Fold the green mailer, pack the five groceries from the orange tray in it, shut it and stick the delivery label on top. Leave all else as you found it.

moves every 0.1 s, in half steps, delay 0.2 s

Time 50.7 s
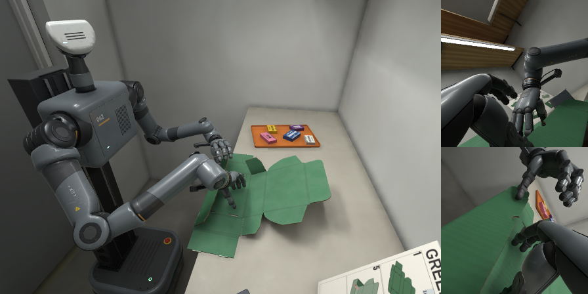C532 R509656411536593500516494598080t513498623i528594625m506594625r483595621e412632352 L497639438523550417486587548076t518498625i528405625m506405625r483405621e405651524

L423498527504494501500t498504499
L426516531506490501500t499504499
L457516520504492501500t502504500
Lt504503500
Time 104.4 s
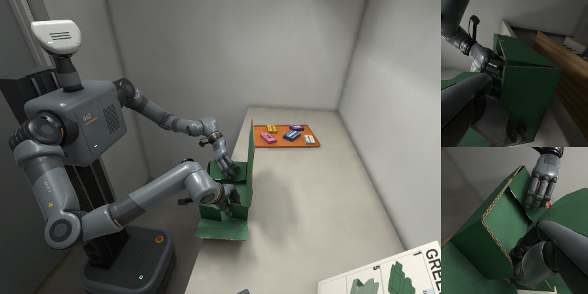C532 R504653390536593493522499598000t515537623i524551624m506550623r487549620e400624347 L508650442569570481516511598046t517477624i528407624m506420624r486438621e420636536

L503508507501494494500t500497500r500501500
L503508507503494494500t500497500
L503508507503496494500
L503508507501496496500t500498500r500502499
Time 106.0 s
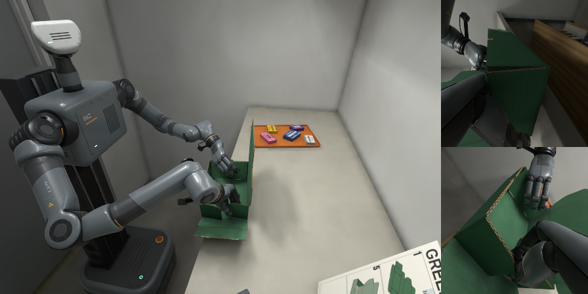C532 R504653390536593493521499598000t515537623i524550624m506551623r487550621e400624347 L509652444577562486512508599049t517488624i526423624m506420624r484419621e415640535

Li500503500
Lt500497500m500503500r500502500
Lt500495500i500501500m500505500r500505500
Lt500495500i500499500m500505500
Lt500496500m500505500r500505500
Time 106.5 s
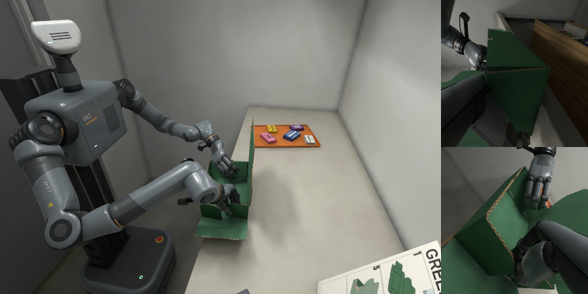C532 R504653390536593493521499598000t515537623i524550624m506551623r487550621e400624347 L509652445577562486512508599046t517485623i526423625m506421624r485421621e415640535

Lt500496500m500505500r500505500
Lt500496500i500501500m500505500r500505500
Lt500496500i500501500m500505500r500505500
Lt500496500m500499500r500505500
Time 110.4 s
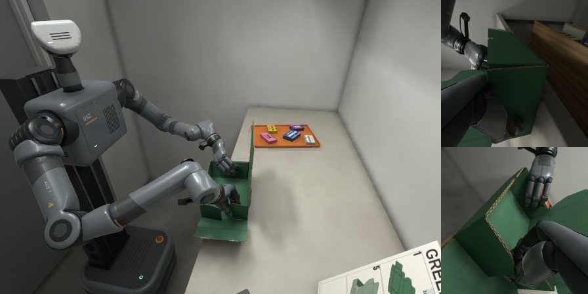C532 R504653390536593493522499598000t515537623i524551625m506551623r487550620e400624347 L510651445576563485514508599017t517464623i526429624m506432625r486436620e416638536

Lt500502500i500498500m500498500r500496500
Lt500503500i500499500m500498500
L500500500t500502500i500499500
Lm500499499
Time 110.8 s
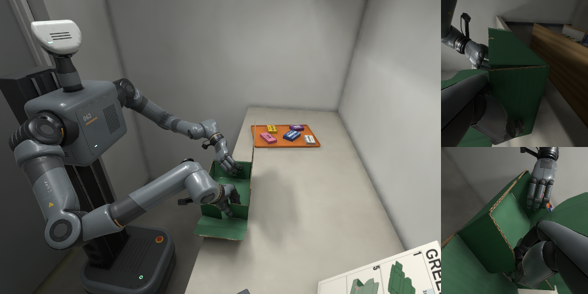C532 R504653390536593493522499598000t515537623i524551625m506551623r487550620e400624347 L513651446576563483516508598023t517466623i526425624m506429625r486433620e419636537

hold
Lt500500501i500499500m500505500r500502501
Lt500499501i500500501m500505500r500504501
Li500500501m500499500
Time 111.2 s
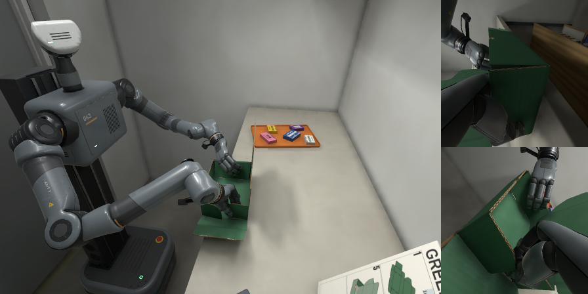C532 R504653390536593493521499598000t515537623i524551625m506551623r487550620e400624347 L513651446576563483516508598027t517468623i526423625m506427624r485431620e419636537

Lt500497500i500501500m500499499r500505500
Rt506533484m500492495 Lt500496500r501506500
Li500500499r500501500
Lt500499499i500502499r500495499
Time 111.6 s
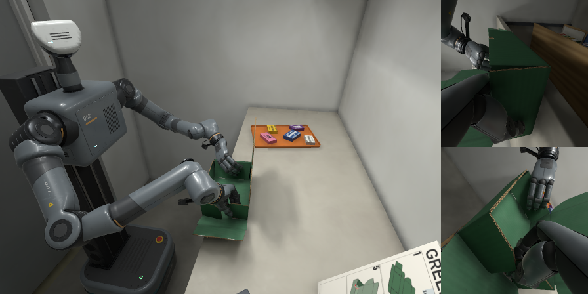C532 R504653390536593493521499598000t515537623i524551625m506551623r487550620e400624347 L512651445576563483516508598025t517467624i526422625m506427624r486435621e419636537

Lt501486494i499510498m500504499
Lt503474488i499518497m500508498r500497499
Lt504469485i498521496m500511497r500501500
Lt504476488i499515497m500508497r500504499
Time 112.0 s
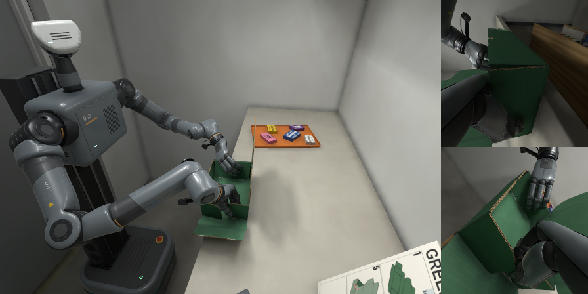C532 R504653390536593493521499598000t515537623i524551625m506550622r487550620e400624347 L513652446576563483516508598019t517462622i526425624m506429624r485431621e419636537

Lt505473487i499516496m500509497r500504499
Lr500501500
Lt505472486i499517496m500510497r500502500
hold
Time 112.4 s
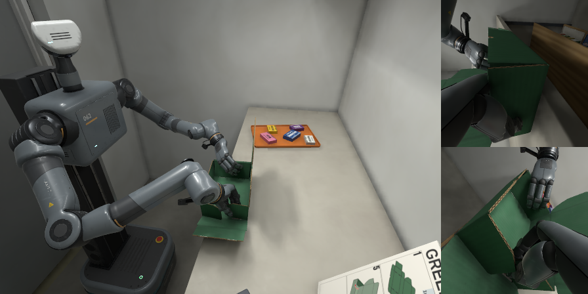C532 R504653390536593493522499598000t515537623i524551625m506550622r487549620e400624347 L513652446576563483516508598015t516460622i526427624m506430624r486433620e419636537

hold
Lt504476489i499513497m500508498r500500499
Lt503482492i499509498m500506498r500499500
Lt503485495i500507499m500505499
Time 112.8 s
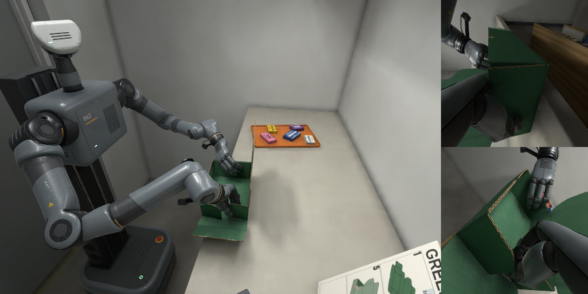C532 R504653390536593493522499598000t515537623i524551625m506550622r487549620e400624347 L513651446576563483516508598014t517460622i526428624m506431624r486434621e419636537

Lt501494498i500503499m500502499r500501500
Lt500500499i500500499m500500499r500501500
Lt500501500i500499500m500499500r500499500
Li500499500m500498500r500498500
hold
Lt500499499
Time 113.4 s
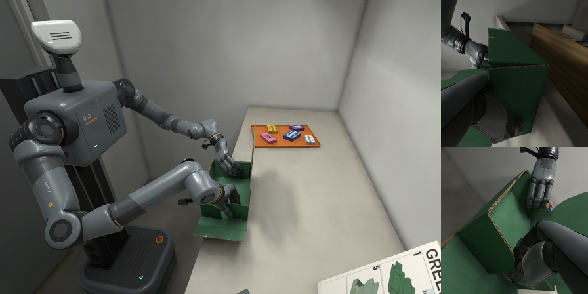C532 R504653390536593493522499598000t515537623i524551625m506550622r487549620e400624347 L512651445576563483516508598019t517463622i526426624m506430624r486433620e419636537

L506504501505504509500
L510510500511510522500r500501500
L514512500514512528500t500498499
L514512500512510528500
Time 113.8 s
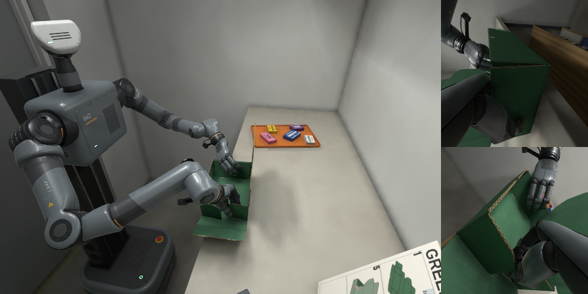C532 R504653390536593493522499598000t515537623i524551625m506550622r487549620e400624347 L513652445572567483518506598021t517464622i526425624m506428624r485432620e420635537

L508506501507506517500i500502500
L504504501503502507500t500505502i500500501m500499501r500498501
Lt501502501i500502501m500500501
Lt501498500i500504500m500502500
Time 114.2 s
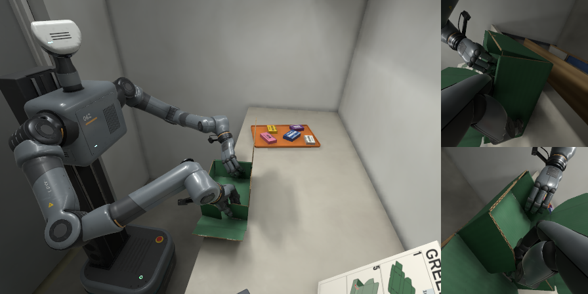C532 R504653390536593493522499598000t515537623i524551625m506550622r487549620e400624347 L515654445560578484523502597021t517464622i526424624m506428624r486432620e430628536

Lt500501501i500501500m500502500r500503500
Lt500499501i500499500m500502500r501506500
Lt500499499i500504499r500501500
Lt502484494i499512498m500505498
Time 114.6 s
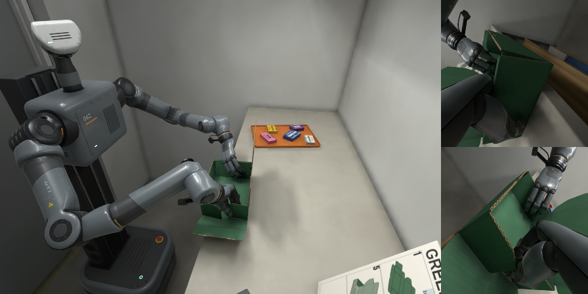C532 R504653390536593493522499598000t515537623i524550625m506550622r487550620e400624347 L515654445560579484523503597023t517466623i526424625m506428625r486432621e430628535

Lt503473487i498519496m500509497
Lt504471486i498520495m500510497r500500499
Lt504472486i498520495m500510497r500504499
Lr500505498
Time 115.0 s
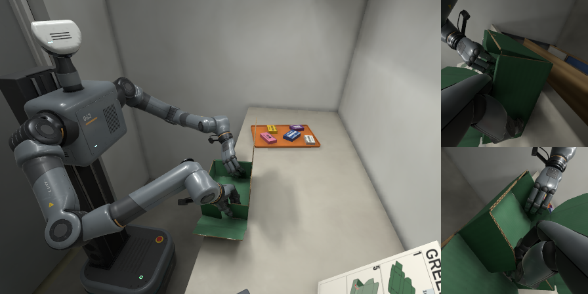C532 R504653390536593493521499598000t515537623i524551625m506550622r487550620e400624347 L515654446560579484523503597017t517462622i526427624m506430624r486432621e430628535

Lt504473487m500509497
L498498498i499515496r500503499
Lt504479491i499511497m500505499r500501500
Lt503482492i499508498m500504499
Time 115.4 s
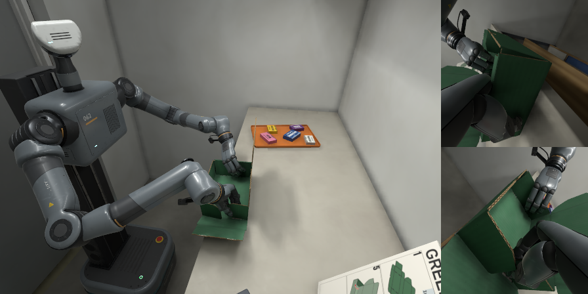C532 R504653390536593493522499598000t515537623i524551625m506550622r487549620e400624347 L515654446559579484523502597009t517459621i525433624m506435623r486436620e430628536

Lt504479490i499510497m500504499r500502500
Lt504475488i499512497m500506499
Lt505474487i499513496m500506498r500503499
Lt504478490i499511497
Lt504481492i499509498m500505499r500502500
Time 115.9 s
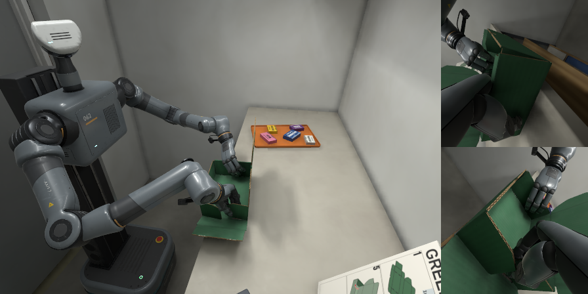C532 R504653390536593493522499598000t515537623i524551625m506550622r487549620e400624347 L515654446560579485523502597007t517459621i525434624m506435623r486437620e430628535

Rt504527488i499484493m500494497r500496498 Lt504476489i499511497m500506499r500502500
Rt502511497i500494498m500498499r500499499 Lt503481492i500507498m500504499
Rt500499500i500501500m500501500r500501500 Lt503482492
Rt500499500m500501500r500501500 Lr500503499
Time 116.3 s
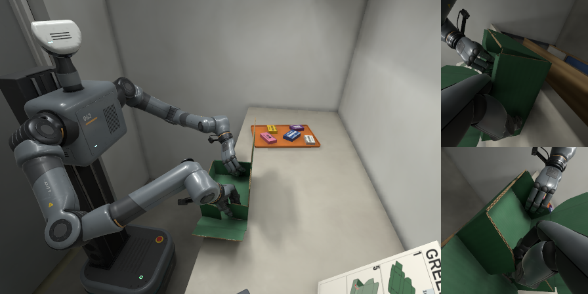C532 R504653390536593493522499598000t515537623i524551625m506550622r487549620e400624347 L515654446560579485523502597006t517458622i525436624m506437624r486437620e430628535

Rt500499500i500502500m500502500r500502500
Rt500499500i500502500m500503500r500503500
Rt500496499i501506499m500506500r499507500
Rt501490499i501514499m500512501r499514501 Lt504479491i499509497m500506498
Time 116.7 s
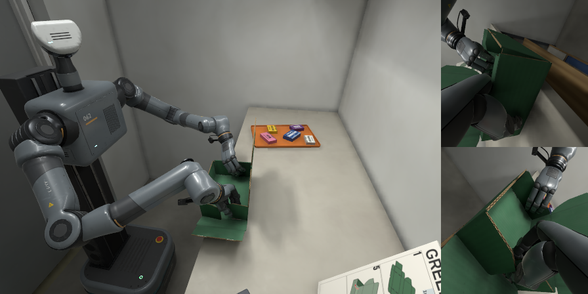C532 R504653390536593493522499598002t515534624i524553625m506552622r487551620e400624347 L515654445559579485523502597006t516458622i525436624m506436624r486437620e430628535

Rt501486500i502518500m500517502r498518501 Lt505476489i499511497m500507498
Rt501486501i502517501m500516502 Lt505473487i499513496r500504499
Rt501492500m500511501r499511500 Lt505473486i499513496m500508497
Li499514495m500509496r500505498
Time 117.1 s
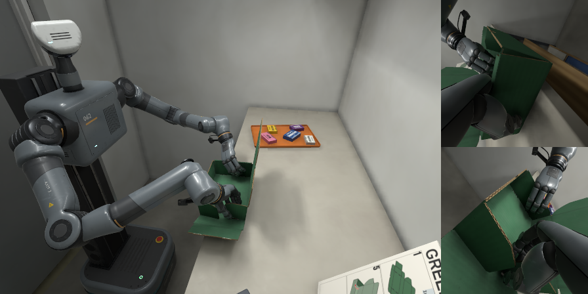C532 R504653390536593493522499598028t516524623i525568625m506567624r486567621e400624347 L515654445560579484523502597004t517457622i525436624m506437624r486437620e430628535

hold
Lm500509497
R500498500
R498488498
R497476495
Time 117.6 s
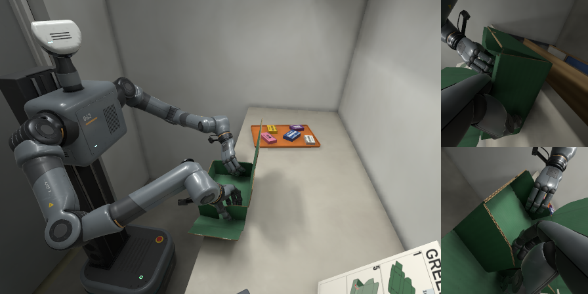C532 R504653390536593493522499598041t517518623i526575625m506575624r485575621e400624347 L515654445560579484523502597003t516457622i525437624m506437624r486437620e430628535

R497470495
R495464495
R483438495
R469410493
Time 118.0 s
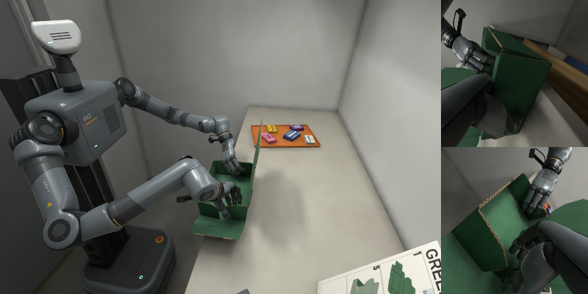C532 R503649389536593493522499598041t517518623i526575625m506575624r485575620e400623346 L515654445560579484523502597003t516457622i525437624m506437624r486437620e430628535

R463406478506504499500
R462418458517506496500
R464440428527512494500
R468458402536516491500 Lt505478490i500510497m500507498r500504499
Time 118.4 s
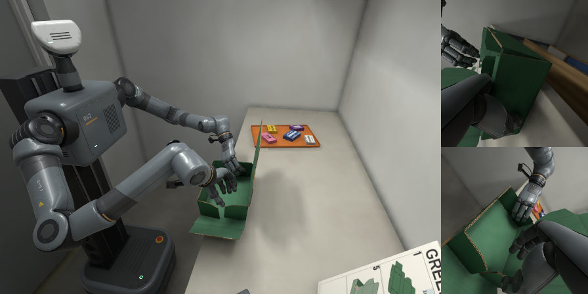C532 R498632387537593494523497597041t517518623i526575625m506575624r485575620e398618341 L515654446560579484523502597003t516457622i525437624m506437624r486437620e430628535

R470466388540518490500 Lt505479490
R469470386542520490500 Lt505476488i499511496m500508497
R472486395542520490500 Lt505472485i499513495m500509496r500505498
R476504403542520490500
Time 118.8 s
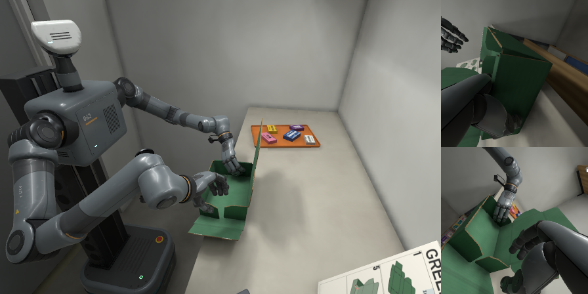C532 R491621368543589513532472590041t517518623i526575625m506575624r485575620e385621336 L515654445560579484523502597004t517457622i525437624m506437624r486437620e430628535

R481540422538520492500
R487574441535520493500
R496594463531516495500
R501602478527512496500
